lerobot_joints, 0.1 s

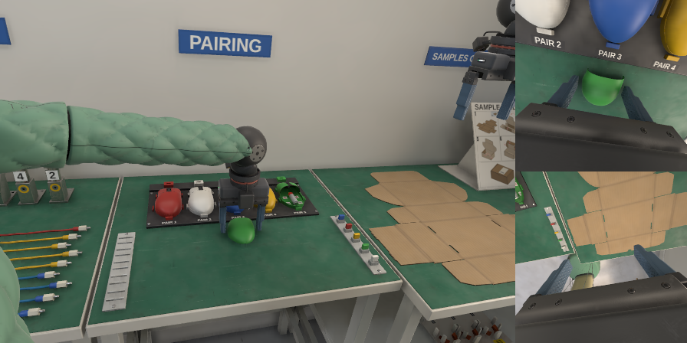R joints -16 126 25 111 124 -83 31, 644 -439 332, 0 0 -100, 0 -100 0, 110. L joints 99 32 -106 104 94 -77 67, 749 48 20, 0 0 -100, -7 -100 0, 77. Torso joints 528. Base. Camera 123 217 494, 85 -27 -45, -26 -96 8
{"right_j1.pos": -15.7, "right_j2.pos": 126.0, "right_j3.pos": 25.0, "right_j4.pos": 110.7, "right_j5.pos": 124.0, "right_j6.pos": -82.6, "right_j7.pos": 31.5, "right_grip.pos": 100, "left_j1.pos": 98.5, "left_j2.pos": 32.0, "left_j3.pos": -105.6, "left_j4.pos": 104.1, "left_j5.pos": 94.2, "left_j6.pos": -77.5, "left_j7.pos": 66.9, "left_grip.pos": 70, "t1.pos": 528.3, "forward.pos": 0.0, "left.pos": 0.0, "turn_left.pos": 0.0}

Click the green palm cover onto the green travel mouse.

{"right_j1.pos": -15.8, "right_j2.pos": 126.1, "right_j3.pos": 25.0, "right_j4.pos": 110.7, "right_j5.pos": 124.1, "right_j6.pos": -82.6, "right_j7.pos": 31.5, "right_grip.pos": 100, "left_j1.pos": 98.5, "left_j2.pos": 31.9, "left_j3.pos": -105.6, "left_j4.pos": 104.0, "left_j5.pos": 94.3, "left_j6.pos": -77.5, "left_j7.pos": 66.8, "left_grip.pos": 49, "t1.pos": 528.2, "forward.pos": 0.0, "left.pos": -0.1, "turn_left.pos": 0.0}
